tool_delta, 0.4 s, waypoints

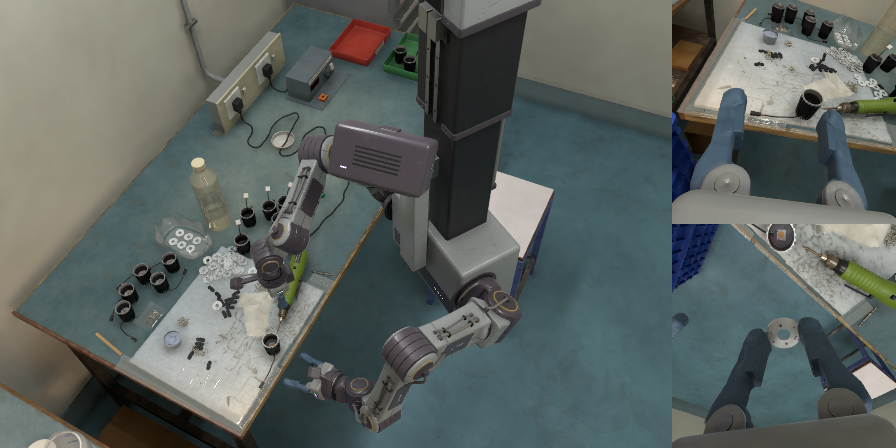R -251 1389 850, 0 100 0, -46 0 89, 23. L -210 1468 696, -84 26 48, 50 0 87, 57. Base. Camera 1632, -7 79 61, 100 8 0

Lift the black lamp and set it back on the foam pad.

R505496499501500524495 L451558576500500500500 B500500500
